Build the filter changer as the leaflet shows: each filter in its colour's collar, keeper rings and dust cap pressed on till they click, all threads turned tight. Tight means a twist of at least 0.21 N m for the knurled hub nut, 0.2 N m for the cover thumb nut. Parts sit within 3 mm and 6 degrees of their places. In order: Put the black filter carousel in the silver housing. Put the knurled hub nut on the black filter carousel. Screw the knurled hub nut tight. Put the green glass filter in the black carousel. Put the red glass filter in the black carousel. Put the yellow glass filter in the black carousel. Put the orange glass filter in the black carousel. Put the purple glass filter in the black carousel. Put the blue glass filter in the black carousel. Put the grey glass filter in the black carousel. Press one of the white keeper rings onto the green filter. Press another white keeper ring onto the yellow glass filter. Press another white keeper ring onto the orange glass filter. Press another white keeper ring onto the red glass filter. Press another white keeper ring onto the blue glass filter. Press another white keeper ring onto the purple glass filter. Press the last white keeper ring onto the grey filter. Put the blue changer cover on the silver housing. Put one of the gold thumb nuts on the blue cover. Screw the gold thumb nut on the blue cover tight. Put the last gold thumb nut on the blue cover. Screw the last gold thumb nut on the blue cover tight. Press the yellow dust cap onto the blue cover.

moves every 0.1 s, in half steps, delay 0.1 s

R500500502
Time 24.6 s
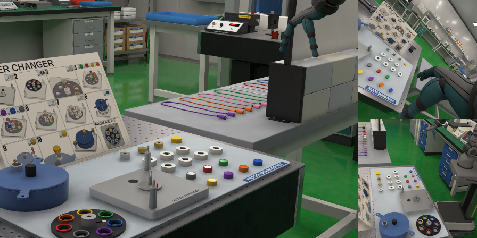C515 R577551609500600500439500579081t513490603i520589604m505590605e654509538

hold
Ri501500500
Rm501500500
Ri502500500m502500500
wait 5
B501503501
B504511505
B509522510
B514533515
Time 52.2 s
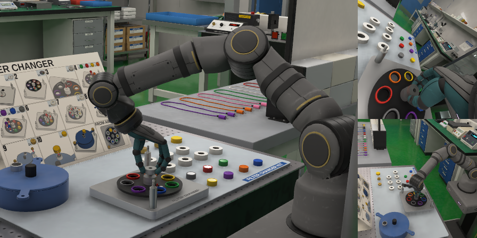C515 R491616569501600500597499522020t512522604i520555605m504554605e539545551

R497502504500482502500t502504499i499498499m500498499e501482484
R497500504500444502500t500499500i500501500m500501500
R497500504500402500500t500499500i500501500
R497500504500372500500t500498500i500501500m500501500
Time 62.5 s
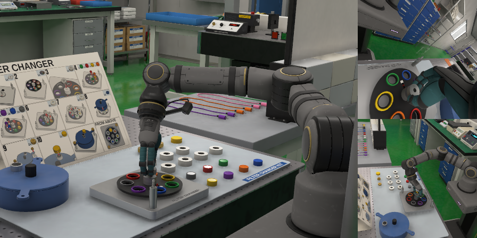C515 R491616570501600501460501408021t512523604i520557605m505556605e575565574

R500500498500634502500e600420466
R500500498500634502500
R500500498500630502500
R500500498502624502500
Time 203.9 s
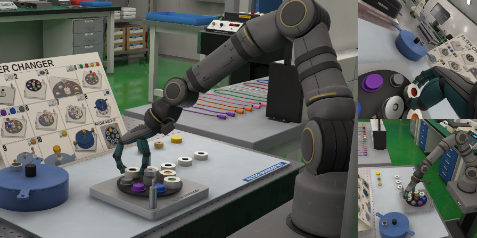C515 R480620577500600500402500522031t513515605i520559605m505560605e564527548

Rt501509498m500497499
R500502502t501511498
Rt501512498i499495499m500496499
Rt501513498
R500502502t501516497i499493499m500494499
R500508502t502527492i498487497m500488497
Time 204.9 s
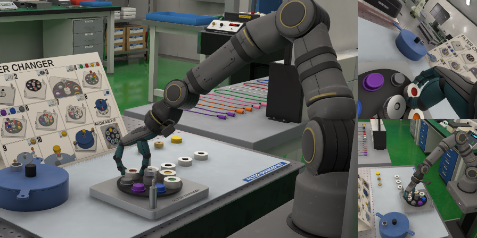C515 R480620578499600501403499522029t514517604i521558605m505559605e564528548

R500524502i497481494m499483493
R499524504
R499522504
R500514502
R502504502
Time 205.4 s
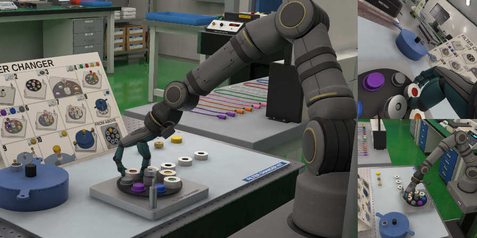C515 R480621577499600501403499522029t514516604i521557605m505558604e564528549

R502498502
R502492502
hold
hold
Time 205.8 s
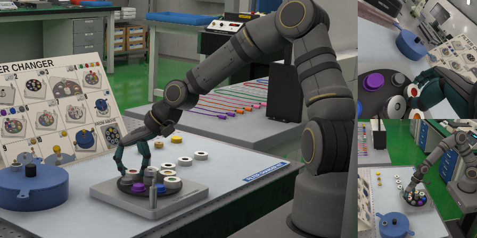C515 R480620577500600500402500522029t514516604i521557605m505558604e564528548

hold
R500498502t501520495i498490497m500491497
R500500502t499500500i500499500m500499500
Rt500499500i500501500m500501500
R500498502t500499500i500502500m500502500
Rt500499500i500502500m500502500
R500494502i500503500m500503500
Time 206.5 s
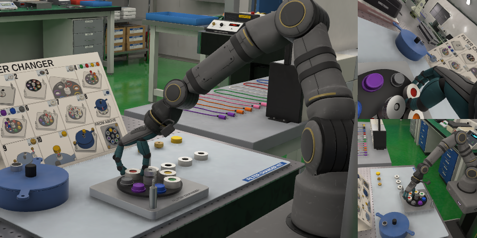C515 R480620578500600500402500522034t514513605i521559605m505560605e564528548

R500492500t499494499i500508500m500508500
R502486500t499496499i499507500m500506500
R502478500t499498500
R502466502t499500500i499503500m500502500
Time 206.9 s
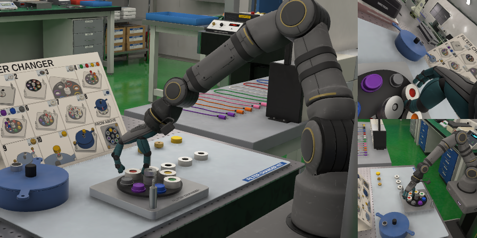C515 R480618578500600500403500522045t514509604i521566605m505567605e565527547

R506452511500498500500
R516442525500496500500
R535442551500494500500t500501500
R555450577500494500500
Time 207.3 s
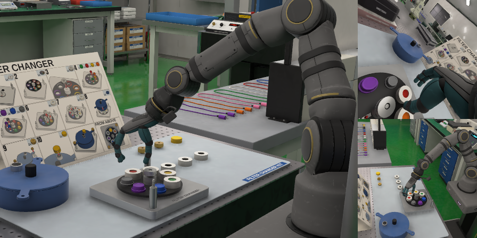C515 R481610580500600500402500521046t513509604i520568605m505568605e569525546

R569466598498494500500
R573482607498494500500
R575496612500494500500
R575506612500494500500
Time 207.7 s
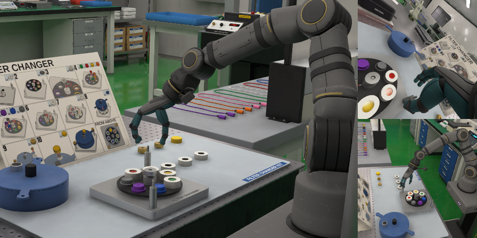C515 R493605596500600500402500517045t513510604i520568605m505568605e578529552

R577512610500494500500
R575518610500494498500
R575522610500494498500
R575526610500494498500
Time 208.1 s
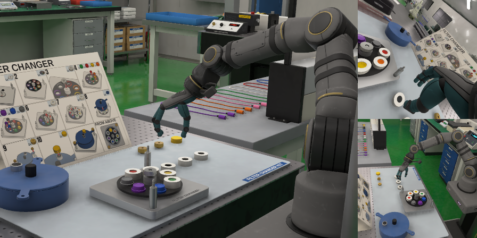C515 R506607615500600500401500513045t513510604i520568605m505568605e583538560

R573530607500494500500
R570536603500494500500
R558540584502494500500
R543542563502494500500
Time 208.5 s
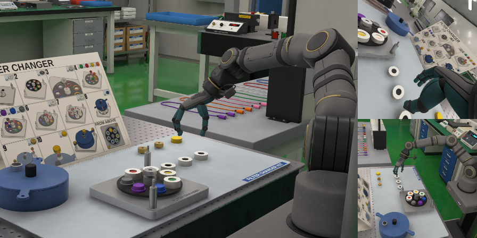C515 R518612633500600499400500510045t513510604i520568605m505568605e583551568

R527538540
R516532523500496498500
R506522509
hold
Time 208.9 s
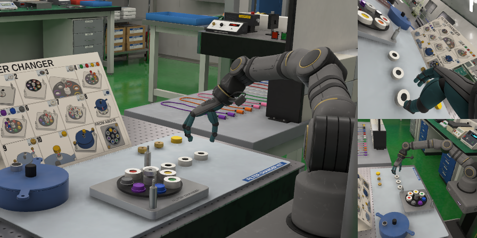C515 R523618640500600500400500507045t513510604i520568605m505568605e582558571

hold
hold
hold
R500516502502500502500
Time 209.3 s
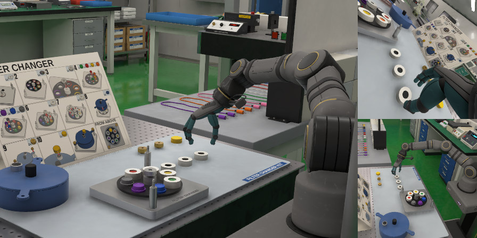C515 R523619640501600500400501506045t513510604i520568605m505568605e582558571

R498532502
R500542502
R498538500t500503501i500497500m500498501
R500530500t500506501i500495500m500496501
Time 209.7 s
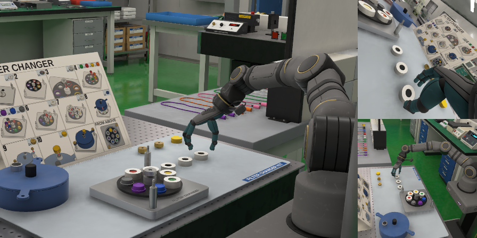C515 R523625640500600500400500506045t513511604i520568605m505568605e582561572

R500520500t500505500m500495500
R500510500t500505500i500495500m500495500
Rt500505500i500495500m500495500
Ri500494500m500495500
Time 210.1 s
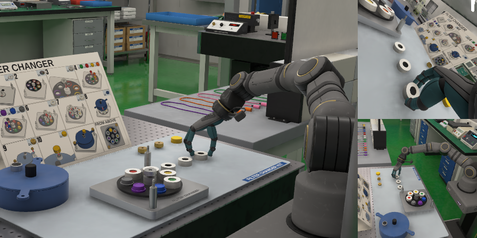C515 R523628640500600500400500506034t513516605i520563606m505562605e582562573

Rt500499500i500500499m500495500
Rt500503499i500498499m500499499
Rt500508498i499496499m500498499
Rt501513498i499495500m500497499
R498496500t500509499m500497499
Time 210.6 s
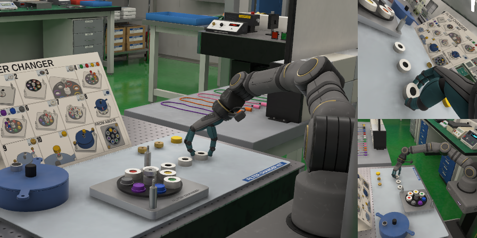C515 R523628640500600500400500506032t513516605i520562605m505561605e582562573

R498484498e507496497
R497468493m500496499
R492456476500498500500
R486448457
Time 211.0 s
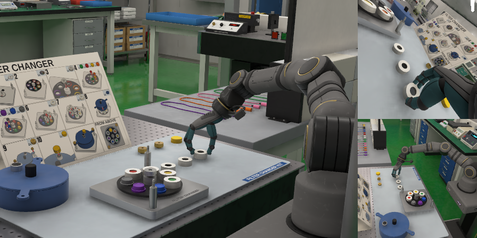C515 R523625640500600500400500506032t513517605i520561606m505561605e583560572

R473444426500496500500
R468444400500496500500t501510498i500495499
R461448381498494500500t501511498i500494499m500496499
R459454372498494500500t501512498m500495499
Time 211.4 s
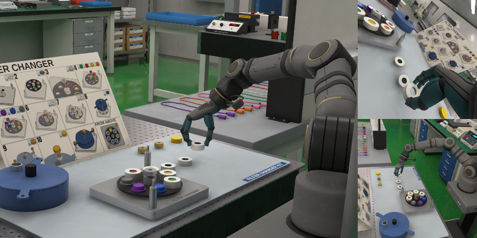C515 R518615627499600501400499504031t513517605i520561606m505560605e588546565

R457458370498494500500
R457462370498494500500
R457466370498494500500m500495498
R457470370498494500500
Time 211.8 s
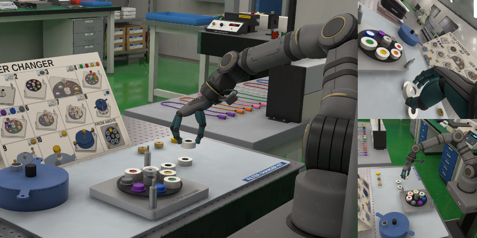C515 R511608605500600501400500501031t513517605i521561606m505560606e589533554

R456474368498494500500e495448438
R456480368498494500500e493454440
R456490368e488460443
R457502370498494500500
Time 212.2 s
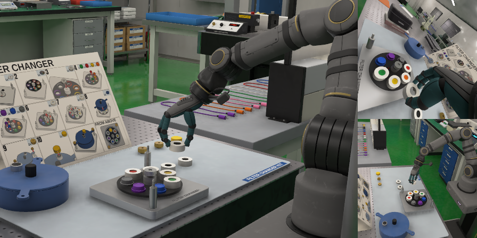C515 R504604582500600501400500498031t513517605i521561606m505560605e588524543

R461520381
R467538396498494500500
R475548426500494500500
R484550454500494500500
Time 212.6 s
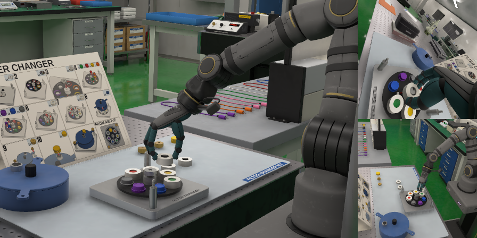C515 R497608562500600500400500495031t513517605i521561606m505560605e584521539

R493544480
R498536491
R500522498500498500500
hold
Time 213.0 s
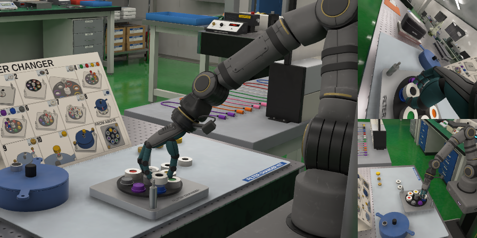C515 R496615558500600500400500493031t513517605i521561606m505560605e582523542

hold
Rt502511498
hold
hold
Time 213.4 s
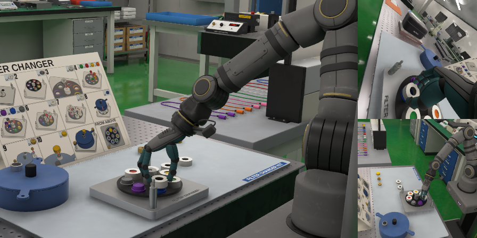C515 R496616558501600500400501492031t513517605i521561606m505560605e582523542

hold
R500498502
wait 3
R498502502
R497504504
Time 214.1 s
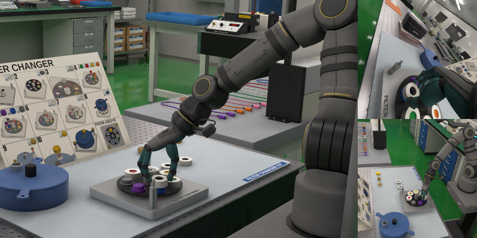C515 R496616558501600500400501492031t514517605i521561606m505560605e582523542

R497508504
R500512502
R500514500
R500514500
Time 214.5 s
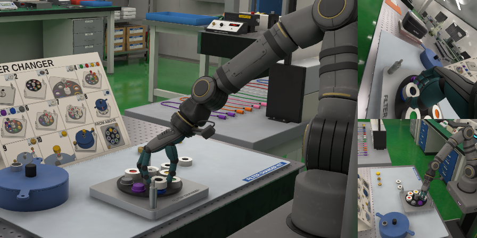C515 R496617558501600500400501492031t514517605i521561606m505560605e581524544

R500510500
R500508502
hold
hold
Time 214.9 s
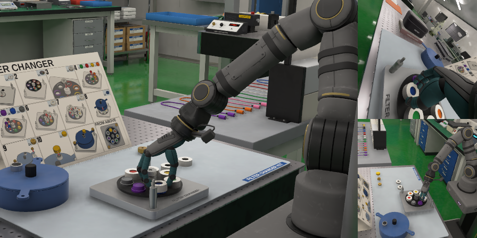C515 R496619558501600500400501492031t514517605i521561606m505560605e580524545

Rt500512498i498493499m500497500
hold
hold
R498506502t500521494i499489497m500493498
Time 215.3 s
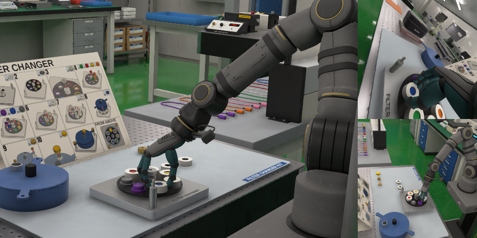C515 R496619558501600500400501492031t514517605i520561606m505559605e580524545

R500512502t502533488i498483495m500487495
R500518502t502537484i498481493m500485494
R500520502t502538483i497480493m500484494
R500520502
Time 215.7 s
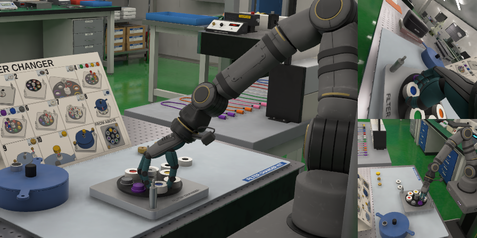C515 R496620558500600501400500492029t514517604i520560605m505558604e580525545

R500520502t503538484
R500520502i498481494m499484494
R500518502
R500510502
R500502502
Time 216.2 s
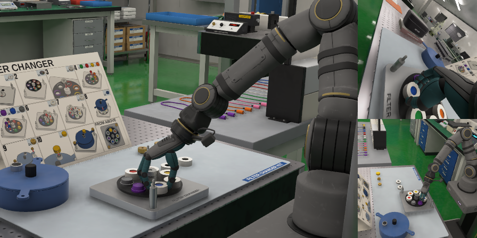C515 R496621558500600501400500492029t514517604i520559605m505558604e580525546

R500494502
R500490502
R500490502
hold
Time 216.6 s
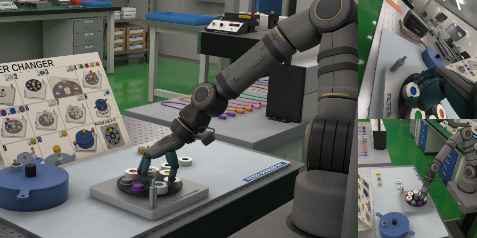C515 R496620558501600500400501492029t514517605i520560605m505558604e580524545

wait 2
R498498502t501520495i499490498m500491497
R498500502t500499500i500499500m500499500
Ri500501500m500501500
R500498502t500499500i500502500m500502500
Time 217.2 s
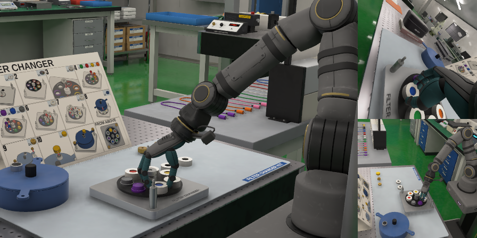C515 R496619558501600501400501492032t514515605i520561605m505559605e580524545

R500496502t500500499i500502500m500503500
R500494502t500499500i500503500m500503500
R500492502t499493499i500507500m500507500
R500488500t498494500
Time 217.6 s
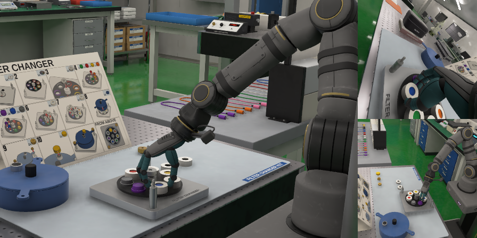C515 R496619558500600501400501492037t514513605i520564605m505562605e580524544

R500478500t498497500i500503500
R500468502i499501500m500503500
R500452508500496500500
R505442519498492500500t500501500
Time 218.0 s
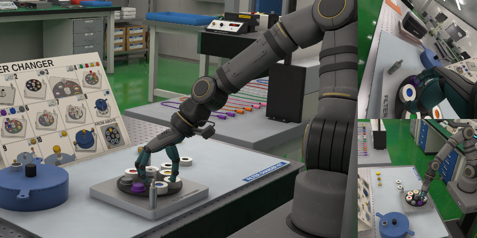C515 R496615558500600501400501492046t513509604i520568605m505568605e582522542

R512436547498490500500
R518442577498490500500
R524462602500490500500
R525484617500490500500
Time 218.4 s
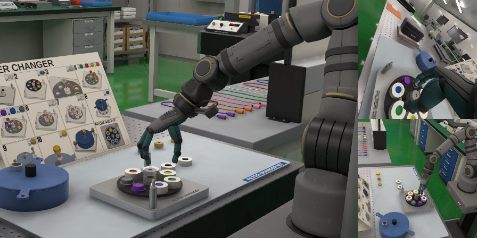C515 R498605567500600500401500487046t513510604i520568605m505568605e586524543

R526506621500488500500
R528518621500488500500
R529528619500488500500
R529532617500490500500
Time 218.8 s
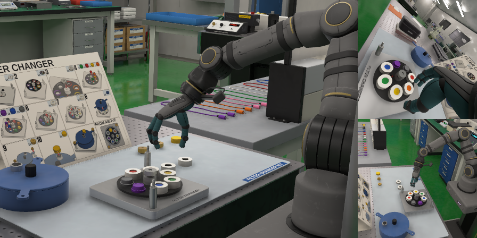C515 R502605587500600500402500480046t513510604i520568605m505568605e587533555

R527536617500490500500
R527538617502490500500
R527538617502490500500
R526538613502490500500
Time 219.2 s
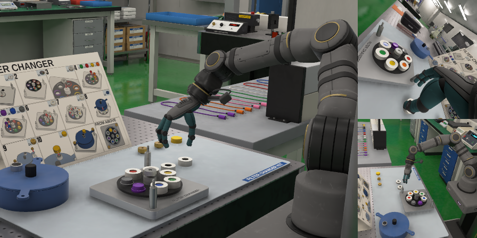C515 R507611607500600499404500474046t513510604i520568605m505568605e585546565

R523534596500490500500
R518530577502490498500
R512522555502492500500
R507518538502494500500
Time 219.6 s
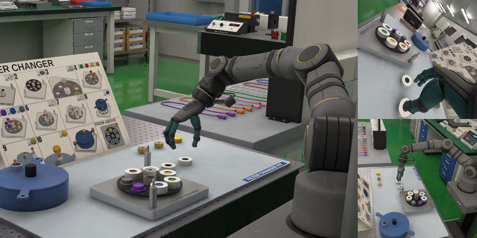C515 R511617623500600499405500467046t513510604i520568605m505568605e578558572

R504510521500496500500
hold
hold
hold
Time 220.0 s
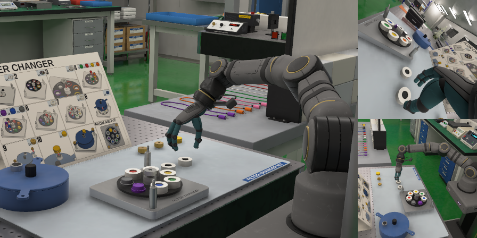C515 R512619627500600499406500465046t513510604i520568605m505568605e575561573

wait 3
R498500498
hold
hold
R500500500
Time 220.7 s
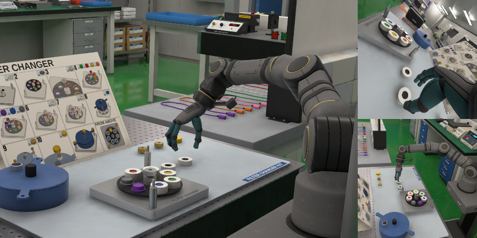C515 R512619626500600499406500465046t513510604i520568605m505568605e575561573

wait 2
R502516500502500500500
R502532500
R502544500
R500540500t500503500i500497500m501498500
R500530500t500505500i500495500m501496500
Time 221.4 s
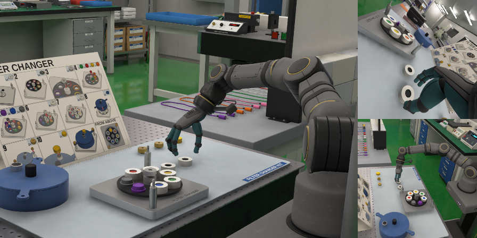C515 R512624627500600500406500465046t513510604i520568605m505568605e576563573

R500520500t500505500
R500512500t500505500i500495500m500496501
Rt500504500i500495500m500496501
Rt500504500i500495500m500495500
